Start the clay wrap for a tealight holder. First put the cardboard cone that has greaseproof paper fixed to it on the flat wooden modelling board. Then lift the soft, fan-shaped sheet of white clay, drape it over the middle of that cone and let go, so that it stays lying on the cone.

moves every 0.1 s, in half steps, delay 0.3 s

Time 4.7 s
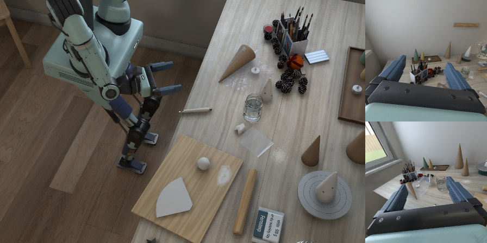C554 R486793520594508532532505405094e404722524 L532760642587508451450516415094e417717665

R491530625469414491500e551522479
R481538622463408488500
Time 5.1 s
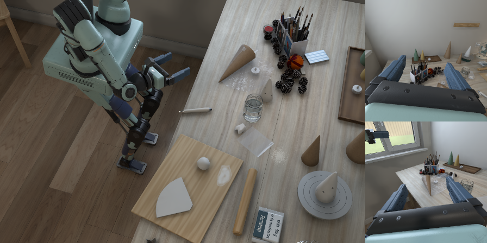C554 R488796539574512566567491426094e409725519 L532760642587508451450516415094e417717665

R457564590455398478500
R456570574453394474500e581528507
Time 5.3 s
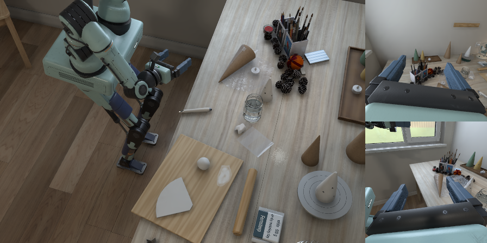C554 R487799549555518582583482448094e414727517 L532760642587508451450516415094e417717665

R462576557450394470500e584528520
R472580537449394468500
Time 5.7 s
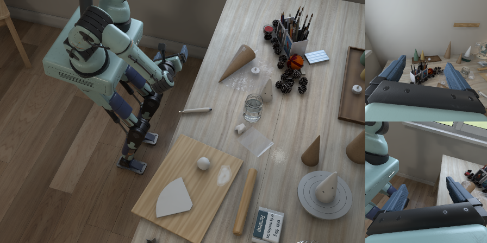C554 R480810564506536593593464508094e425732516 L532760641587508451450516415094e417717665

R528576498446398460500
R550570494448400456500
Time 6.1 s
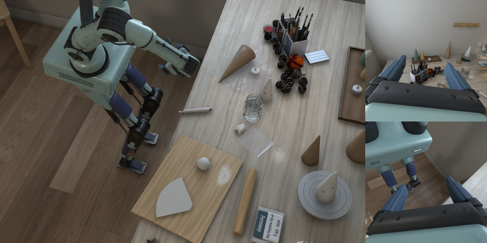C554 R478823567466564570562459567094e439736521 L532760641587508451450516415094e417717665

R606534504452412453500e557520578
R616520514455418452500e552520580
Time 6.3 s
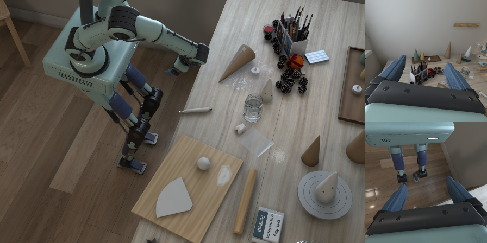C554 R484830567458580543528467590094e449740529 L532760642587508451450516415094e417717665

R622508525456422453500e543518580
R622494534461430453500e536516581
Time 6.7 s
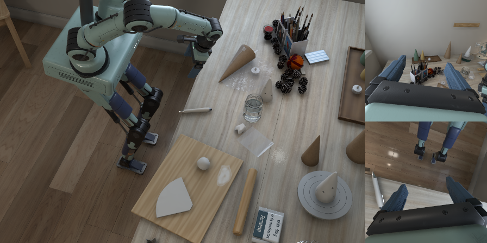C554 R499834568467594506482487598094e456742538 L532760642587508451450516415094e417717665

R602470556469448460500e519512570
R590468557473454464500
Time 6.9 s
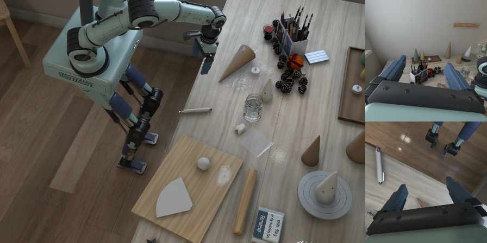C554 R509834571480597490462501592094e460744545 L532760642587508451450516415094e417717665

R578468555478462469500
R564468550480468472500
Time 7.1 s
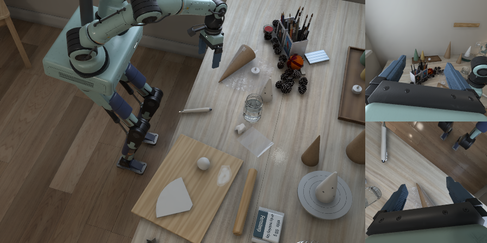C554 R518832575494598479448515584094e462745551 L532760642587508451450516415094e417717665

R552472544484474478500
R538478535488480483500e503506529
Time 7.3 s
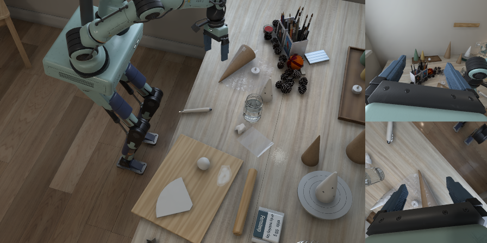C554 R525829580507596472440526575094e463746556 L532760642587508451450516415094e417717665

R524486523492488489500e504506515
R513492513
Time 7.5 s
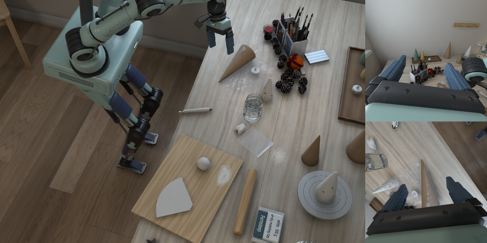C554 R530826584517593468436535568094e463746561 L532760642587508451450516415094e417717665

hold
hold
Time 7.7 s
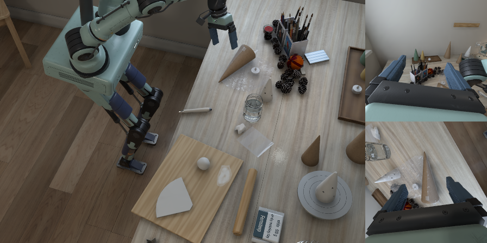C554 R534825587522591466434540563094e463747564 L532760642587508451450516415094e417717665

R500500500500498500500
hold
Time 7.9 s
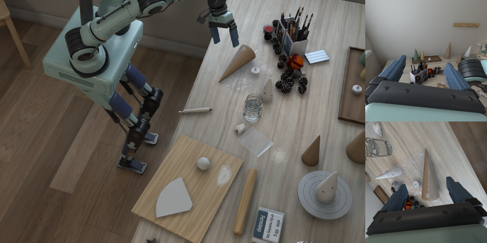C554 R535824588524590465434542562094e464747565 L532760642587508451450516415094e417717665

hold
R513520497504500502497
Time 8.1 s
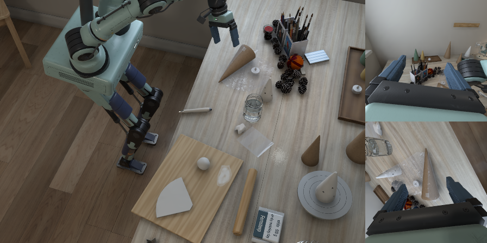C554 R535824588525590465434542562094e464747565 L532760642587508451450516415094e417717665

R526544497506500505500
R545578496509500509497
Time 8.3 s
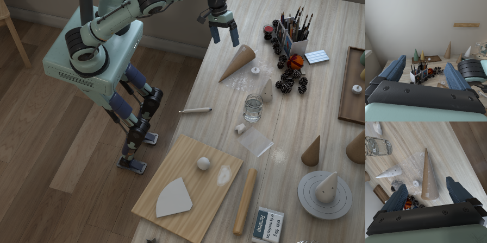C554 R535824588525590465433542561094e464747565 L532760642587508451450516415094e417717665

R556598495510500512500
R555606492510500512497
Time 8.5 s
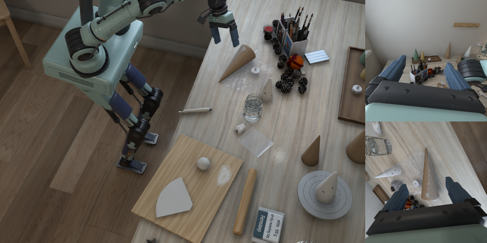C554 R535825588524591466433541562091e464748565 L532760642587508451450516415094e417717665

R549598491509500509500
R536580491506500505497
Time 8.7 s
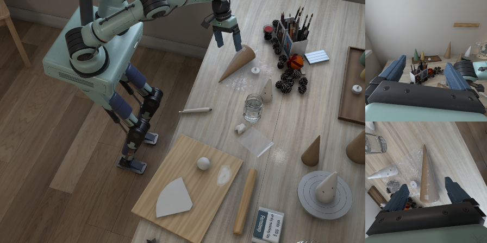C554 R539832587522592468432538563088e467752565 L532760642587508451450516415094e417717665

R523558494
R513536496502500501497
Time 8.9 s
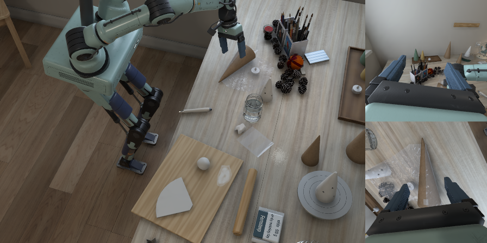C554 R544840587518594470431534564085e471760567 L532760642587508451450516415094e417717665

hold
R503506499500500500497
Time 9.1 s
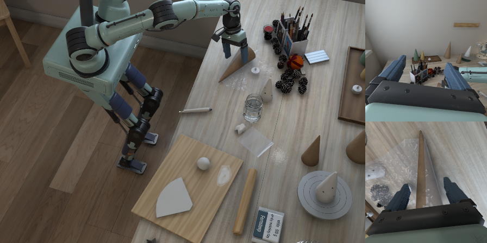C554 R547847586517595472430531564082e474767568 L532760642587508451450516415094e417717665

hold
R500500500500500500497
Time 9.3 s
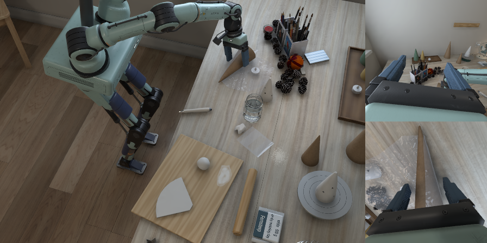C554 R548850586516595473430531565079e475771568 L532760642587508451450516415094e417717665

hold
R500498500500500500497
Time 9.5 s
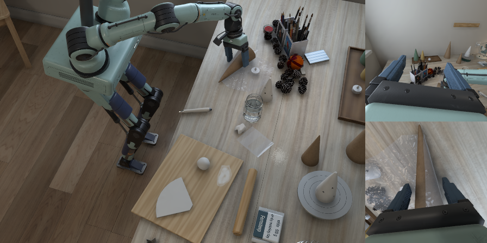C554 R548850586516595473430531565076e475772568 L532760642587508451450516415094e417717665

hold
R500500500500500500497
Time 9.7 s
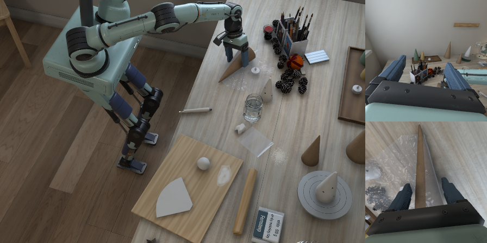C554 R548850586516595473430531565073e475772568 L532760642587508451450516415094e417717665

R500500500
R500500500500500500497
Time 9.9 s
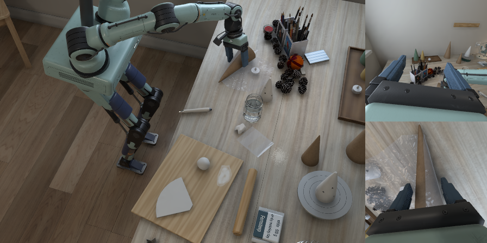C554 R548850586516595473430531565070e475772568 L532760642587508451450516415094e417717665

hold
R500500500500500500497
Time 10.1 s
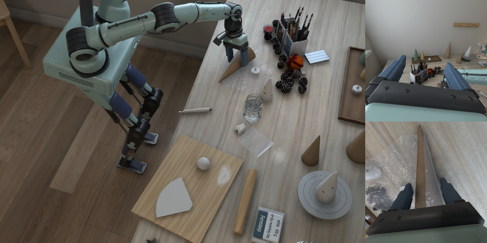C554 R548850586516595473430531565067e475771568 L532760642587508451450516415094e417717665

hold
R500500500500500500497
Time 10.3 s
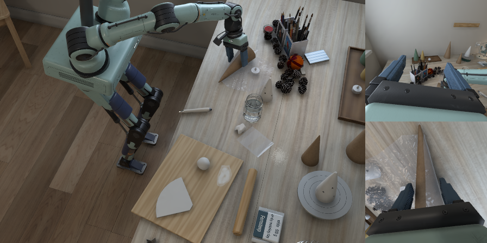C554 R548850586516595473430531565064e475772568 L532760642587508451450516415094e417717665

hold
R500500500500500500497
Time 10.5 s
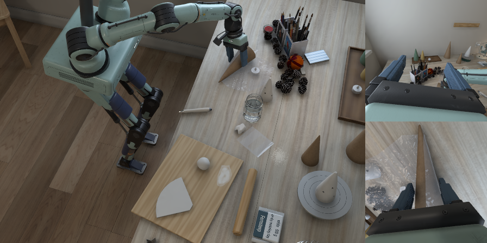C554 R548850586516595473430531565061e475771568 L532760642587508451450516415094e417717665

hold
hold
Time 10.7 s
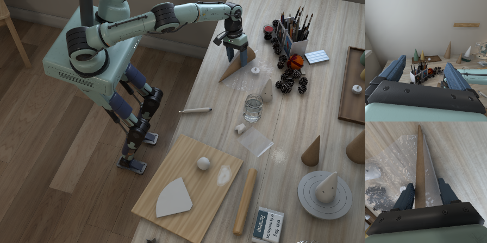C554 R548850586516595473430531565058e475772568 L532760642587508451450516415094e417717665

hold
hold
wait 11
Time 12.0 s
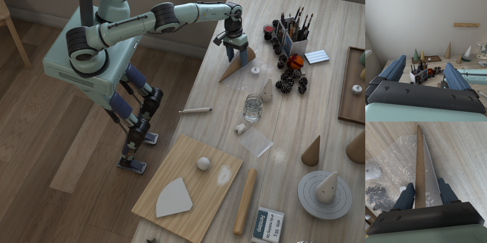C554 R548850586516595473430531565058e475771568 L532760642587508451450516415094e417717665

hold
hold
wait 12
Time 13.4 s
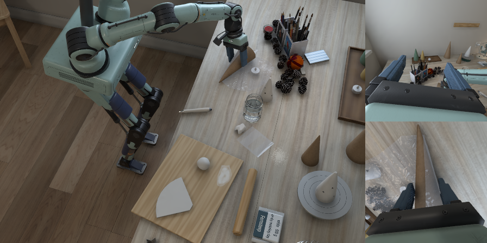C554 R548850586516595473430531565058e475771568 L532760642587508451450516415094e417717665

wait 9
R500496500
R499476502
R498450504
R495414506499500497500
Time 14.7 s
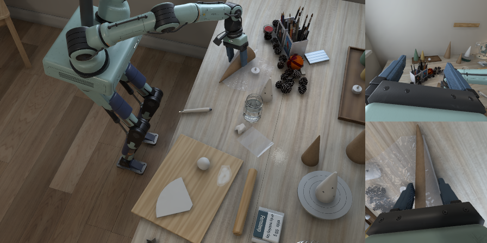C554 R548850586516595473430531565058e475771568 L532760642587508451450516415094e417717665

R491388504497498496500
R486372497495496493500
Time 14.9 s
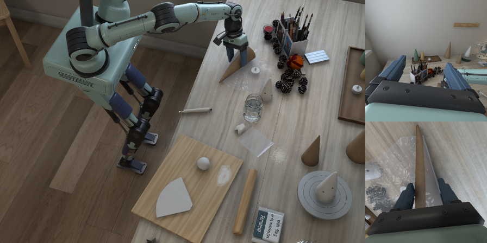C554 R548849586516595473430531565058e475771568 L532760642587508451450516415094e417717665

R480366490492494489500
R476364481489492486500
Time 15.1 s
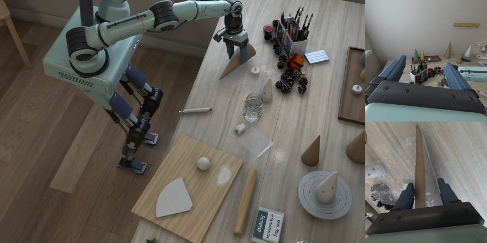C554 R548841586517595472430531564058e473765568 L532760642587508451450516415094e417717665

R472366475486490484500e448410469
R471370463486486484500
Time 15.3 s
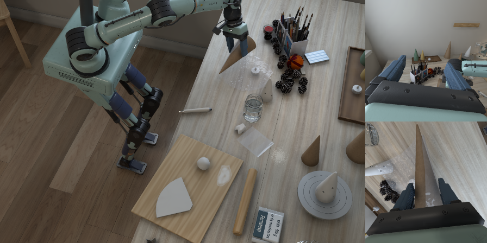C554 R547834586518594472430533564058e472762567 L532760642587508450450516415094e417717665

R472378450488482485500
R470390431489476486500
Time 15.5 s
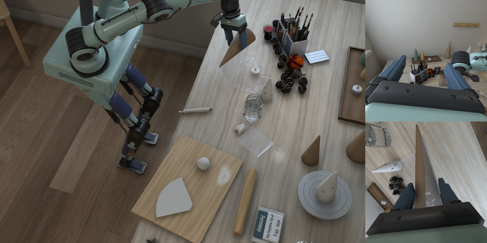C554 R545822585523593470430537561058e468754566 L532760642586508450450516415094e417717665

R467406414493472487500
R467426396496470491500
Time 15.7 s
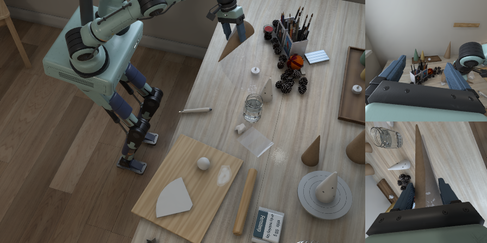C554 R543812583528590467430543557058e464747563 L532760642586508450450516415094e417717665

R468444385498466495500
R469458379500464496500
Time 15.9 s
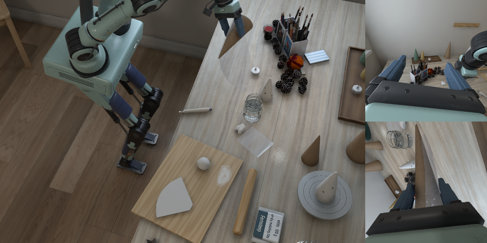C554 R540800576536587466428549550058e455736554 L532760642586508450450516415094e417717665

R469468375501464498500
R470474373500464500500
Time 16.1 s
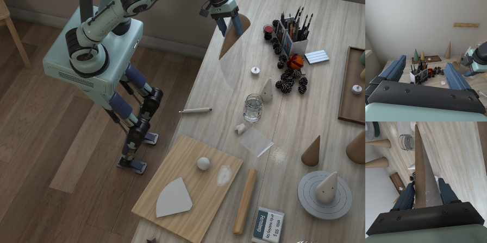C554 R538795570540586468426551544058e451734551 L532760642586508450450516415094e417717665

R471478371499466502500
R471482371496468503500
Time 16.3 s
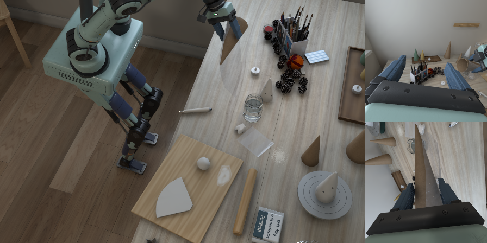C554 R535791560544585472423552537058e444730543 L532760642586508450450516415094e417717665

R472484369493468505500
R473488368492470507500
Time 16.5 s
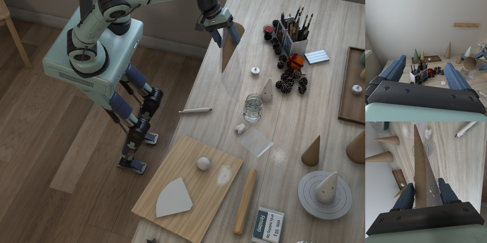C554 R533789550547585477420552529058e437727536 L532760642586508450450516415094e417717665

R474492366488472510500
R474496364486474511500
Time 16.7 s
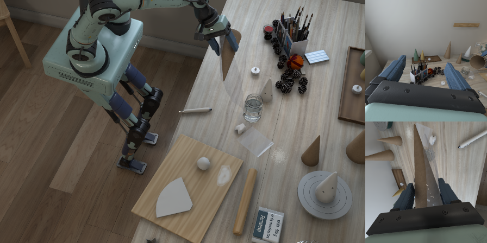C554 R530788539548585481417552521058e431725532 L532760642586508450450516415094e417717665

R476498365483474512500
R475504362482476513500
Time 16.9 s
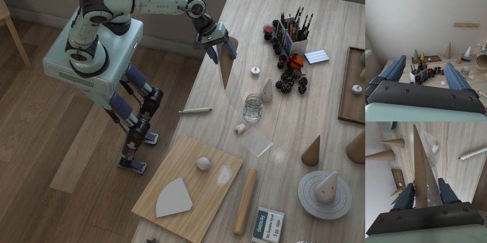C554 R528786526548586484414550511058e425725528 L532760642586508450450516415094e417717665

R475506362481478515500
R476508360478478516500
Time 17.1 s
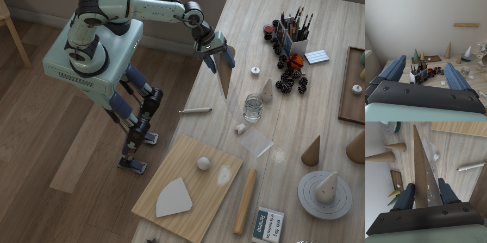C554 R526786518547587484413548504058e424725527 L532760642586508450450516415094e417717665

R478508361478478516500
R478512361478478516500
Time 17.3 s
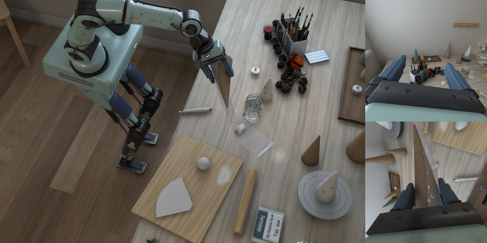C554 R524786507545587483411545496058e424726525 L532760642586508450450516415094e417717665

R474520364481480515500
R471536371486480515500
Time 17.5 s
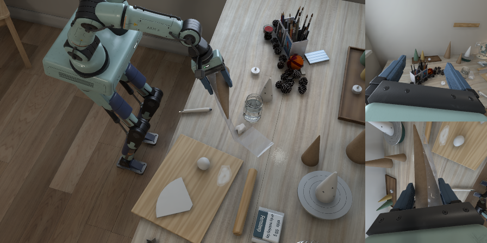C554 R522787495542589481409541488058e424727522 L532760642587508450450516415094e417717665

R465556382491482513500
R464578399498482513500
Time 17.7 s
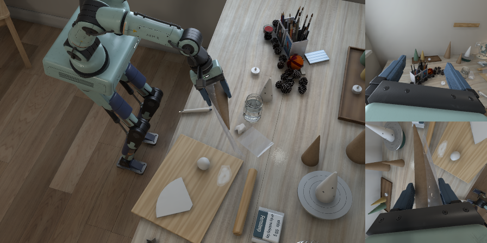C554 R520788481539589477409534478058e427731519 L532760642587508450450516415094e417717665

R460596415504484511500
R459608430511486510500
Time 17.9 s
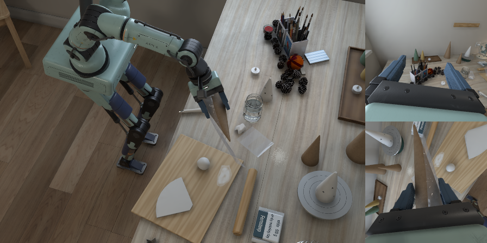C554 R518791471536590476409530472058e429734515 L532760642587508450450516415094e417717665

R459616444513488509500
R458620450516490508500
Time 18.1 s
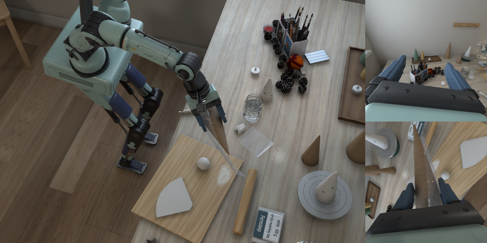C554 R515795464535591477409527468058e429736513 L532760642587508450450516415094e417717665

R459618452516490508500
R464602460514492507500
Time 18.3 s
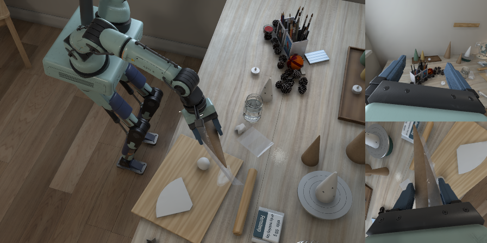C554 R512804458533592480410525465058e430739509 L532760642586508450450516415094e417717665

R473580469511494505500
R483548480
